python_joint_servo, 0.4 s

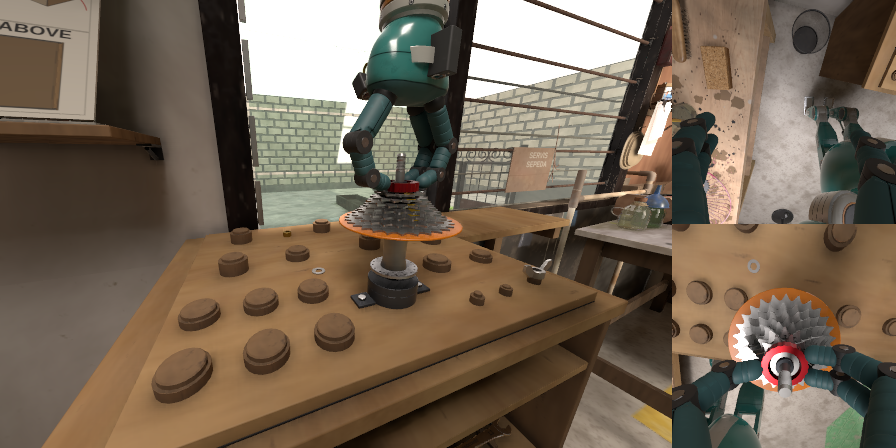R joints 113 90 -75 135 106 -86 157, 366 -233 146, 1 0 -100, 7 -100 0, 35, tips 0 -27 130, 12 25 131, -12 25 131. L joints 59 137 -7 111 -39 102 -64, 301 367 361, 0 0 -100, 0 -100 0, 126, tips 0 75 145, 12 -74 147, -12 -74 147. Torso joints 404. Base. Head -30 16. Camera 179 -47 179, 83 -48 -27, -50 -87 0
right.servo_j([1.972, 1.569, -1.306, 2.359, 1.846, -1.494, 2.733])
right.gripper.move(0.035)
right.move_thumb(0.000, -0.027, 0.130)
right.move_index(0.012, 0.025, 0.131)
right.move_middle(-0.012, 0.025, 0.131)
left.servo_j([1.037, 2.392, -0.129, 1.942, -0.686, 1.782, -1.109])
left.gripper.move(0.126)
left.move_thumb(0.000, 0.075, 0.145)
left.move_index(0.012, -0.074, 0.147)
left.move_middle(-0.012, -0.074, 0.147)
torso.move(0.404)
base.move(0.000, 0.000, 0.000)
head.move(-0.522, 0.277)

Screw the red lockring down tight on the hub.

right.servo_j([1.924, 1.567, -1.255, 2.356, 1.845, -1.504, 1.846])
right.gripper.move(0.040)
right.move_thumb(0.000, -0.029, 0.130)
right.move_index(0.012, 0.027, 0.131)
right.move_middle(-0.012, 0.028, 0.131)
left.servo_j([1.036, 2.390, -0.130, 1.945, -0.687, 1.779, -1.108])
torso.move(0.405)
